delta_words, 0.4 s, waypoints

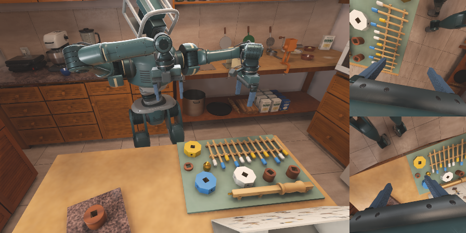R -30 351 663, 8 100 -4, 100 -8 -1, 86. L 310 412 749, 0 100 -1, -15 1 99, 110. Base. Camera 655, -2 56 83, 100 3 0

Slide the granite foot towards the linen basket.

R left 56 down 44 near 78 cw 26 tipright 7 L right 0 B500500500
